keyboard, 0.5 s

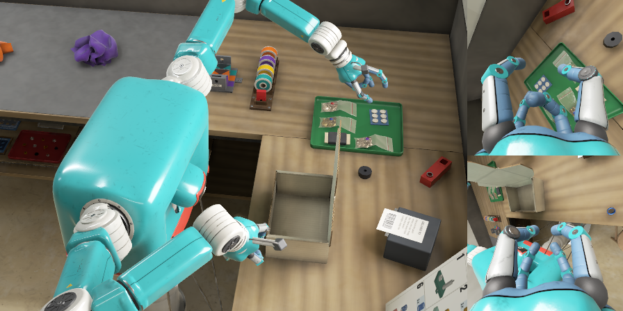R 21 1140 924, 28 81 51, -80 49 -35, 30, tips 0 -22 123, 22 0 123, 0 21 123, -22 0 123. L 369 1277 1582, 64 76 -13, -20 1 -98, 56, tips 0 35 123, 47 0 123, 0 -35 124, 17 0 79. Base. Camera 1454, -1 69 72, 100 1 0

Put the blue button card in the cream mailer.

R> a2 s2 x1 L> d23 f82 w68 q2 x1 B 1 0 0.1
